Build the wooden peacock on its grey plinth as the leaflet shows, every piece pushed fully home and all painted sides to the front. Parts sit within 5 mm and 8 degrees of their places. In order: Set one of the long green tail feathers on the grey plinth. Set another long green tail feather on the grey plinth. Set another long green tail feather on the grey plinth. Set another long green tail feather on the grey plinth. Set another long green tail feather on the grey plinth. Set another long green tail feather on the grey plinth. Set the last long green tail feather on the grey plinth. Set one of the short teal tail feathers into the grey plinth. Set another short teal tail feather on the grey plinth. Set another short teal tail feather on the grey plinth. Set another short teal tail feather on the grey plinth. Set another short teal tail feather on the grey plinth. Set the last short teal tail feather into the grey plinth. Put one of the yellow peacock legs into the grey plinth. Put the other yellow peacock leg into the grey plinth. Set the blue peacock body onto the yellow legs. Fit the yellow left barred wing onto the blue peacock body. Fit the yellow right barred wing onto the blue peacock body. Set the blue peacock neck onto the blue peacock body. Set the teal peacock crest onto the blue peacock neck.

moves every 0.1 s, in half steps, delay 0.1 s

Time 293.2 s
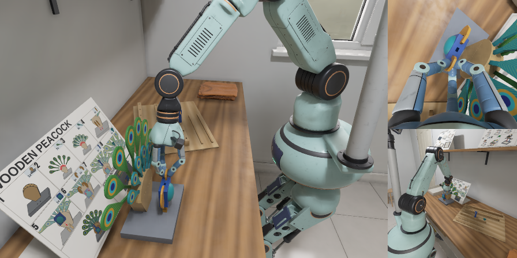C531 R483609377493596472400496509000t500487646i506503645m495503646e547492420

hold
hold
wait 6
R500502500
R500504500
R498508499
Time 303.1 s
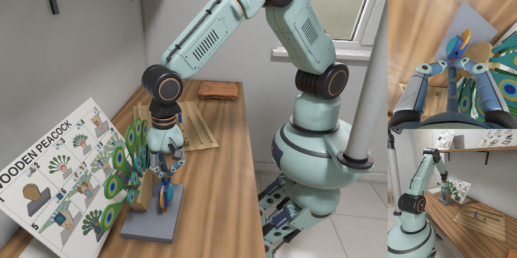C531 R484605373498600498400498509004t500491647i509505647m491505647e547495411

Rt500505500i496497500m504497500
Ri495497500m504497500
Rt500504498i496497497m504497497
Rt500506497i494496496m506496496
R500502500i494496496m507496496
R500506500
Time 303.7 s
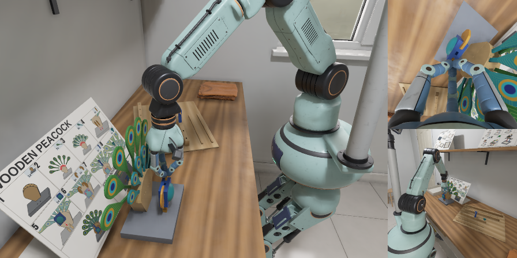C531 R484605373498600498400498509000t500494647i507504647m493504647e547495411

R500510500m506496497
R500510500
R502512501
R502512501
R500500500i494497497m505497498
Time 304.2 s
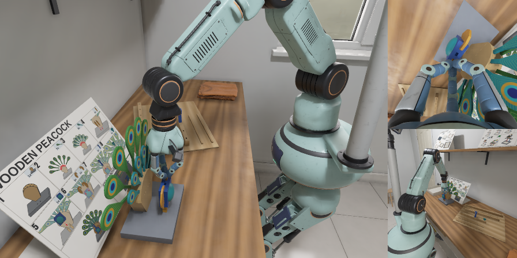C531 R484606373498600498400498509000t500494647i507504647m495504646e546495411

Rt500505497m504498498
hold
hold
Rt500504498
hold
R500496500t500503498i495497497m503498498
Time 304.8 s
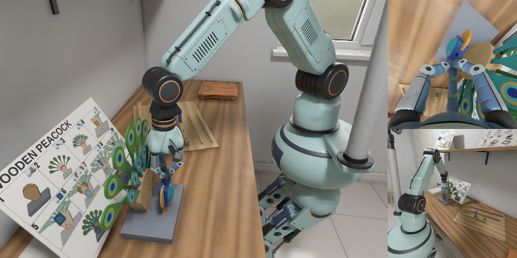C531 R484606373498600498400498509000t500494647i507504647m494504647e547495411

R500484500t500493500i504502499m495503500
R502468501t500483500i514508500m485509501
R507452506t500480499i519511500m481512500
R517452522500498500500t500482499
R536470546500496500500t500490500m491505500
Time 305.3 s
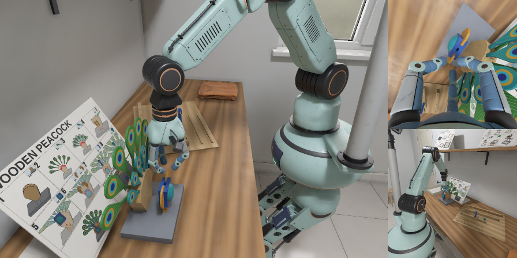C531 R486597375498600498400498509037t500474646i522513647m478514647e551490414

R545490572500494500500
R534500598501492498500
R514506613502490499500
R500510619502490499500t500501500m500499500
R495510622501490498500
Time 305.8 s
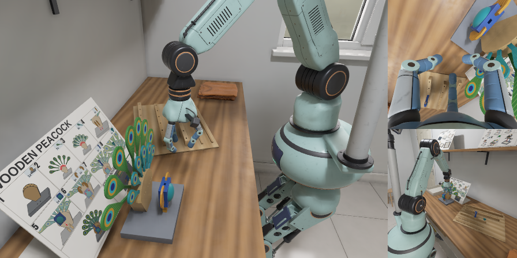C531 R492597401498600498400498501045t500469647i526515647m474516647e558482426

R494510619501490498500
R494510619502490501500
R493510623502490501500
R493510623502490499500
R493510621502490499500
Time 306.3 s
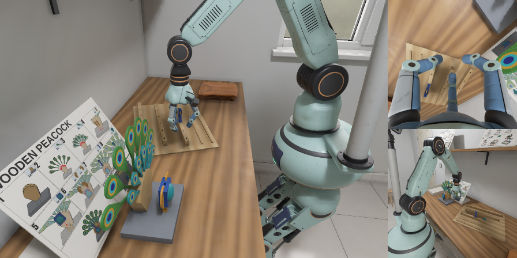C531 R490600434499600498400499491044t500470647i526515647m474515647e557482438

R491510621502490501500
R490510618502490501500
R489510620502490499500
R489510620502492499500
R488516617502492501500
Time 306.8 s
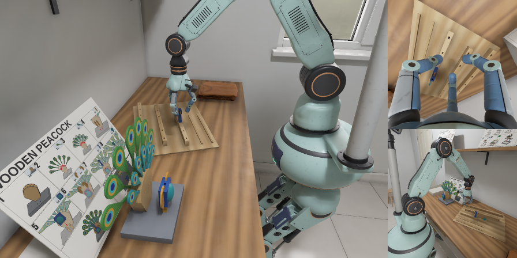C531 R488602467500600499402499482044t500470647i526515647m474515647e553485451

R487532615502490501500
R488542597502492501500
R490540570502494501500
R492530539
R495516515
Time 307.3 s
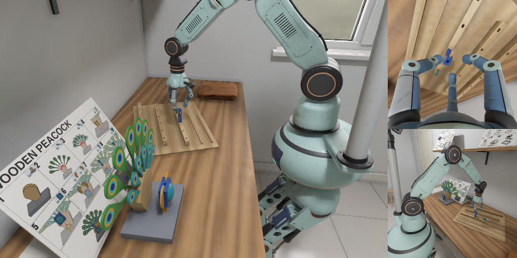C531 R485611490500600499403500476044t500470647i526515647m474515647e546494462

hold
R500500500502500501500
hold
hold
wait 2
R501512498t500505500i496497500m505497500
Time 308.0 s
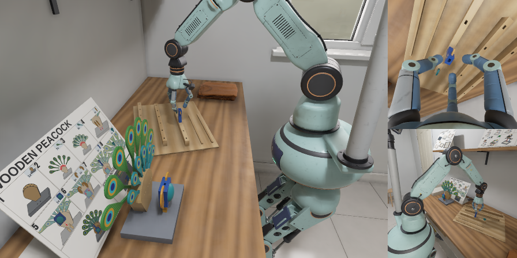C531 R485612490500600500403500476044t500470647i526515647m474515647e546494462

R502524499502498501500
R502530501t500505500i495497500m505497500
R502526501501500502500t500505500i495497500m505497500
R500516500t500505500i495497500m505497500
R500506500t500505500i495497500m505497500
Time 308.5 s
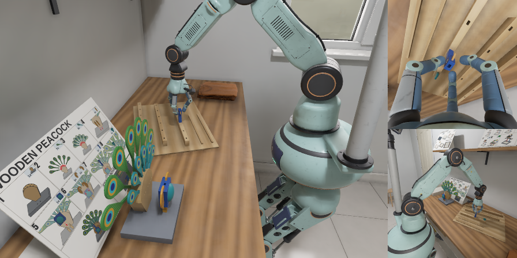C531 R485618490499600501403499475030t500477647i520512647m480511647e544497463

Rt500505500i495497500m505497500
Rt500505500i495497500m505497500
Rt500505500i495497500m505497500
Rt500499500i495497500m501499500
Rt500505498i494497497m506496497
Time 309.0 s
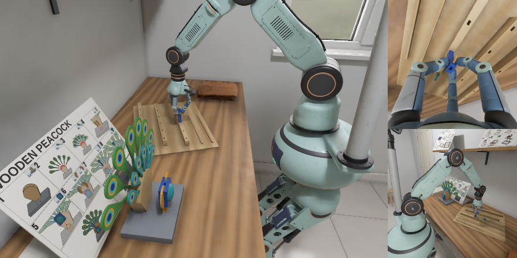C531 R485618490498600501403499475018t500482648i515508648m486508648e544497463

Rt500511494i487493492m514492491
Rt500518491i482489488m519488487
Rt500519490i484488488
Ri491488492m509488492
Rt500517491i492488493m508488493
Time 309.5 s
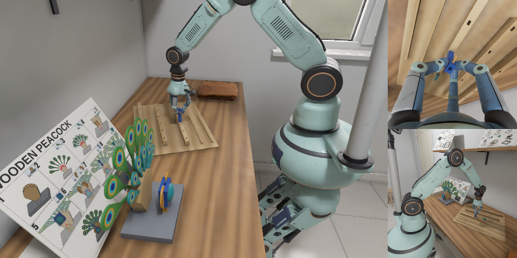C531 R485618490499600501403499475008t500483647i506507644m494507644e544497463

R500496500i493488493m508487493
R500482500
R499466498t500518491i493487493m507487493
R499444489
R501430475i494487494m506486494
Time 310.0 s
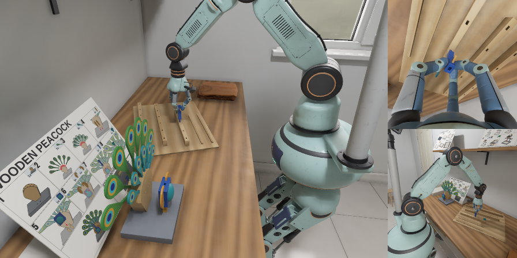C531 R485611489498600501403499475008t500482647i507506644m494506644e547493461

R503430447500504500500
R504440416501508498500
R505456391499510498500t500519490i495487494m505486494
R505470378498510499500
R505476372498510499500i496486494m504486494
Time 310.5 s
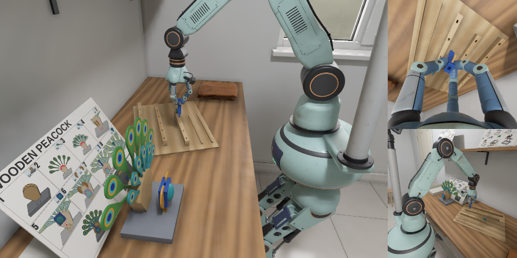C531 R487597466498600501402499482008t500482647i507506644m494506644e556483449

R505478372498512499500
R505480372499512498500t500520489i497486494m503486494
R505480372499510498500i497487495m502486495
R505482370498510499500
R505480370498512499500
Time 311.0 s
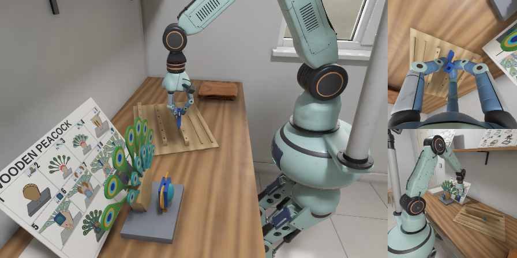C531 R488591430499600501400499492008t500481647i507505644m494505644e560480436

R505480372498512499500
R503482370498512499500
R503482371498510499500
R505482372498510499500
R505484370498512499500t500521488i498487495m501486495
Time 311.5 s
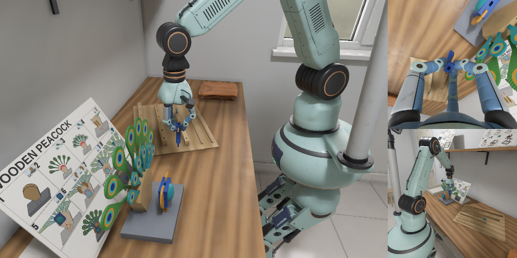C531 R490586396500600501400500503008t500481647i507505644m494505644e560481425

R505488372498512499500
R503506386498510499500
R503526405498508499500
R502534438
R500532473498502501500
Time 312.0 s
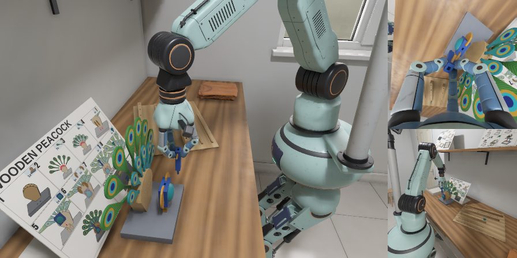C531 R491588368500600501401500511008t500481647i507505644m494505644e555488412

R500520494
hold
R500500500
hold
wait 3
R496502501
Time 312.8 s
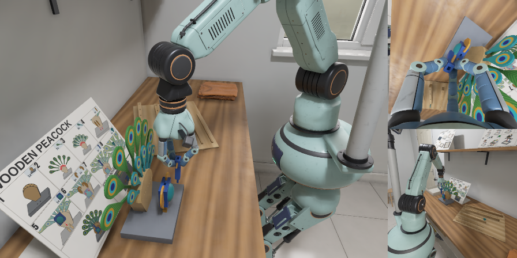C531 R491591367500600500401500512008t500481647i507505644m494505644e554489411

R489502501501500498500
R479504500
R470506502
R468506503501502498500
R470506502
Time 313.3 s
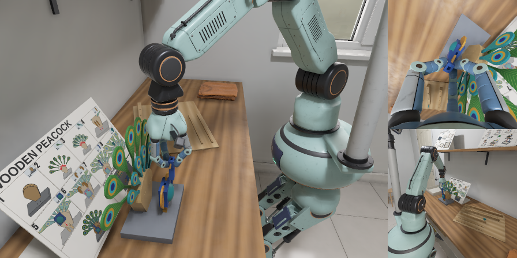C531 R485592368501600500401501512008t500481647i507505644m494505644e550492410

R477504501
R485502502500500500500
hold
hold
hold
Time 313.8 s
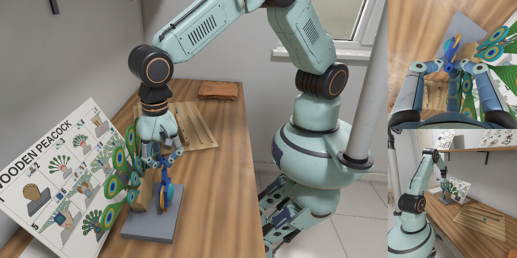C531 R482592368502600500401502513008t500481647i507505644m494505644e548495409

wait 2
R498504499
R498508501
R499510504
R499506504
R499504502
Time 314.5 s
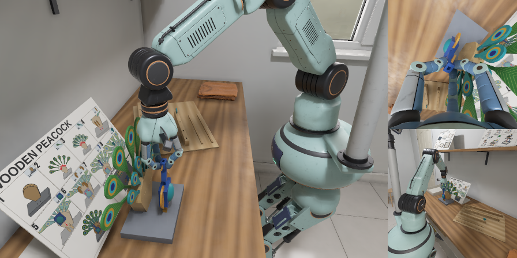C531 R482594368502600501401502513008t500481647i507505644m494505644e547495409

R500504500
R501506498
R500508500
R500510500
R500512500
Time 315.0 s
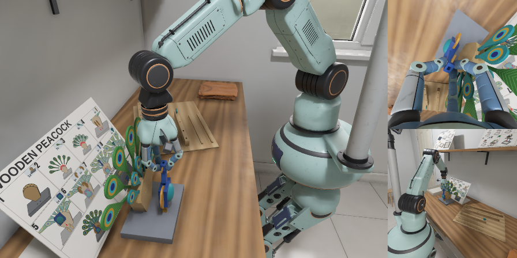C531 R481596368502600501401502513008t500481647i507505644m494505644e547496409

R500512500
R500512500
R500512500
R500508500
R500500500
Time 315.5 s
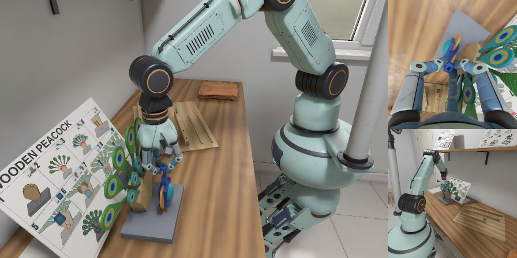C531 R481598368501600500401501513008t500481646i507505643m494505643e546497409

hold
hold
hold
hold
hold
Rt500514494i499493498m501492498
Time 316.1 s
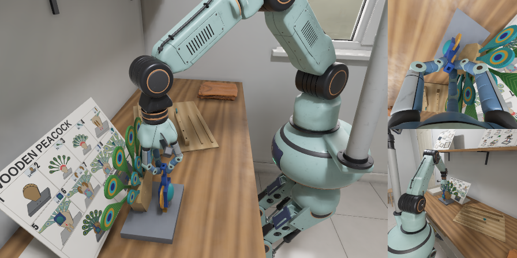C531 R481598368502600500401502513008t500481647i507505644m494505644e546497409

Rt500502499i500499500m500499500
Rt500498500i502501500m498501500
Rt500496500i503502500m497502500
Rt500493500i510505501m489505501
Rt500490500i515508502m484508502
Rt500494500i513506502m486506502
Rt500499500
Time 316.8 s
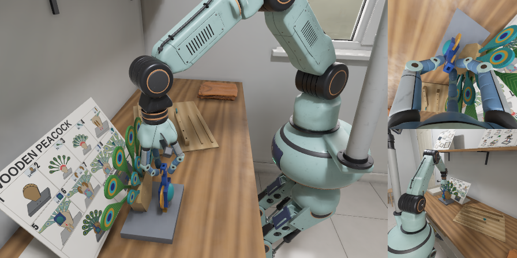C531 R481598368502600500401502513032t500471647i518512645m482512645e546497409

Rm496501501
Ri502501501
hold
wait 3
R502496501
R502484501
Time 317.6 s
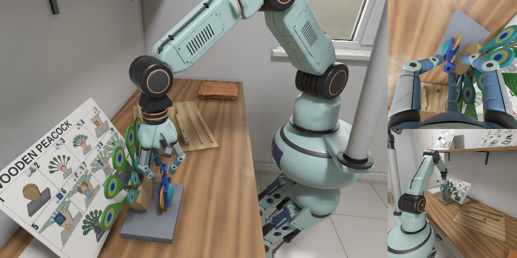C531 R482598368502600500401502513040t500471647i524514647m476514646e546496409

R500468500
R500448500
R506438508501498498500
R521440527
R535456552500496500500
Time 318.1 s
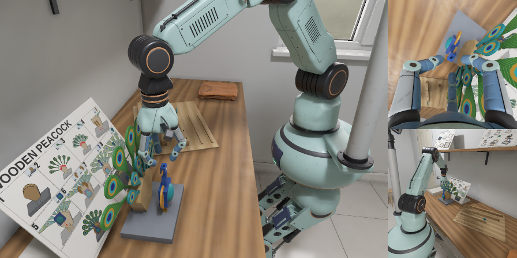C531 R484585371502600501401502512040t500471647i524514647m476513646e551491412

R541474581498494499500
R534494604500492500500
R515512619500492500500
R501526623501490498500
R494530625501490498500
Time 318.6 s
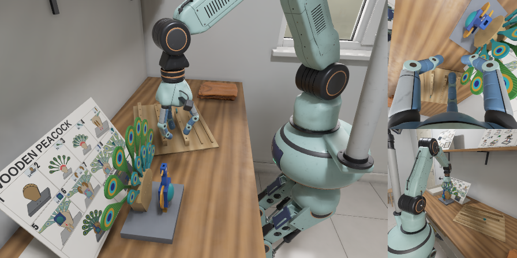C531 R490585399502600500400502504040t500471647i524514647m476513646e560481426

R492530625502492501500
R493532627502492501500
R494532625502490501500
R492530625500490500500
R491532627500492500500
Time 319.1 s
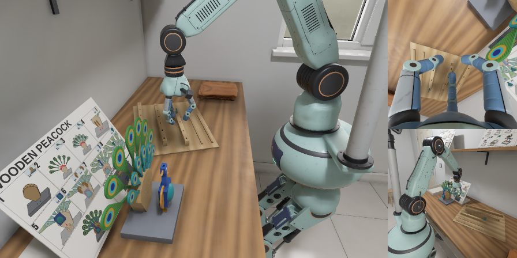C531 R488593433502600499400502495040t500471647i524514647m476513646e558481437

R491532629501492502500
R490532624501490502500
R492532625502490501500
R490532626502492501500
R490534626502492501500
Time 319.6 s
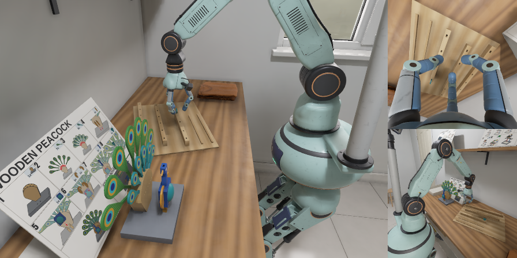C531 R485602467501600499401501487040t500471647i524514647m476513646e551487451

R490536626502490501500
R488534624501490502500
R487538621501492502500
R486552619502492501500
R486562604502492501500
